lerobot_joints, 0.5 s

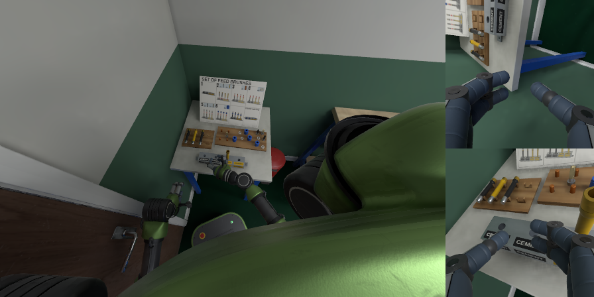R joints -8 -33 118 72 -33 40, 445 -127 98, 88 0 -48, -10 -98 -19, 26, tips 0 -22 145, 12 21 146, -12 21 146. L joints -25 -31 137 0 -98 -1, 349 93 114, 67 -33 -66, -60 29 -75, 26, tips 0 22 145, 12 -21 147, -12 -21 147. Torso joints 705. Base. Head -22 60. Camera 91 -25 845, 46 -19 -86, -38 -92 0
{"right_j1.pos": -8.4, "right_j2.pos": -33.1, "right_j3.pos": 117.5, "right_j4.pos": 72.1, "right_j5.pos": -32.9, "right_j6.pos": 40.4, "right_grip.pos": 21, "right_thumb_x.pos": 0.0, "right_thumb_y.pos": -22.1, "right_thumb_z.pos": 145.4, "right_index_x.pos": 11.5, "right_index_y.pos": 21.0, "right_index_z.pos": 146.4, "right_middle_x.pos": -11.5, "right_middle_y.pos": 20.9, "right_middle_z.pos": 146.4, "left_j1.pos": -25.1, "left_j2.pos": -31.1, "left_j3.pos": 137.1, "left_j4.pos": 0.2, "left_j5.pos": -97.6, "left_j6.pos": -0.7, "left_grip.pos": 20, "left_thumb_x.pos": 0.0, "left_thumb_y.pos": 22.0, "left_thumb_z.pos": 145.2, "left_index_x.pos": 11.5, "left_index_y.pos": -20.8, "left_index_z.pos": 146.6, "left_middle_x.pos": -11.5, "left_middle_y.pos": -20.8, "left_middle_z.pos": 146.6, "t1.pos": 705.4, "forward.pos": 0.0, "left.pos": 0.0, "turn_left.pos": 0.0, "pan.pos": -22.5, "tilt.pos": 59.8}

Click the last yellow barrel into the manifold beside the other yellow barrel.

{"right_j1.pos": -6.4, "right_j2.pos": -5.9, "right_j3.pos": 106.0, "right_j4.pos": 48.6, "right_j5.pos": -55.8, "right_j6.pos": 88.9, "right_grip.pos": 20, "right_thumb_x.pos": 0.0, "right_thumb_y.pos": -22.3, "right_thumb_z.pos": 145.4, "right_index_x.pos": 11.5, "right_index_y.pos": 20.7, "right_index_z.pos": 146.1, "right_middle_x.pos": -11.5, "right_middle_y.pos": 21.0, "right_middle_z.pos": 146.3, "left_j1.pos": -25.1, "left_j2.pos": -31.1, "left_j3.pos": 137.1, "left_j4.pos": 0.2, "left_j5.pos": -97.6, "left_j6.pos": -0.8, "left_grip.pos": 21, "left_thumb_x.pos": 0.0, "left_thumb_y.pos": 22.3, "left_thumb_z.pos": 145.3, "left_index_x.pos": 11.5, "left_index_y.pos": -20.8, "left_index_z.pos": 147.0, "left_middle_x.pos": -11.5, "left_middle_y.pos": -20.8, "left_middle_z.pos": 147.0, "t1.pos": 705.5, "forward.pos": 0.1, "left.pos": 0.0, "turn_left.pos": 0.0, "pan.pos": -22.3, "tilt.pos": 59.7}
